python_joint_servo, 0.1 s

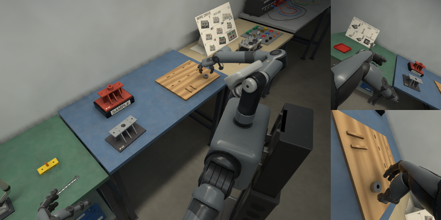R joints 98 134 -122 106 98 -29 -31, 388 -679 56, 6 -33 -94, 98 18 0, 52, tips 17 13 124, 27 81 125, 6 81 124, -13 40 67. L joints 7 64 44 76 -76 95 -158, 459 484 307, 12 -85 -50, -98 -19 9, 96, tips 17 13 122, 29 -106 123, 6 -107 125, -18 -107 121. Torso joints 615. Base. Camera 49 585 954, 34 -62 -70, -90 -44 -4
right.servo_j([1.707, 2.335, -2.126, 1.848, 1.707, -0.514, -0.547])
right.gripper.move(0.052)
right.move_thumb(0.017, 0.013, 0.124)
right.move_index(0.027, 0.081, 0.125)
right.move_middle(0.006, 0.081, 0.124)
right.move_ring(-0.013, 0.040, 0.067)
left.servo_j([0.119, 1.116, 0.766, 1.332, -1.328, 1.661, -2.751])
left.gripper.move(0.096)
left.move_thumb(0.017, 0.013, 0.122)
left.move_index(0.029, -0.106, 0.123)
left.move_middle(0.006, -0.107, 0.125)
left.move_ring(-0.018, -0.107, 0.121)
torso.move(0.615)
base.move(0.000, 0.000, 0.000)

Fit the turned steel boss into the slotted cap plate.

right.servo_j([1.702, 2.332, -2.135, 1.850, 1.701, -0.499, -0.541])
right.move_thumb(0.017, 0.012, 0.124)
